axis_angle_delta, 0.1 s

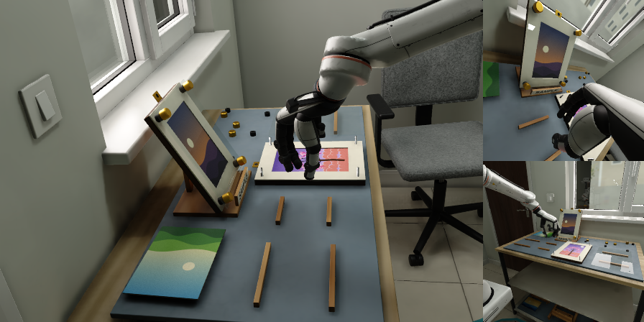R 586 -142 117, -1 1 -100, 57 -82 -2, 37, tips 22 38 177, 34 95 178, 9 96 178, -14 57 94, -30 56 85. Base. Camera 587 788 632, 12 -88 -47, -99 -8 -10

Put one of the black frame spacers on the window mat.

position: 0.0 0.0 0.0; rotation: -0.78 0.21 -0.59 0.1; thumb: 0.0 0.0 0.0; index: 0.0 -0.1 0.1; middle: 0.0 0.0 0.0; ring: 0.0 0.0 0.0; little: 0.0 0.0 0.0
base: -0.7 -6.2 0.0
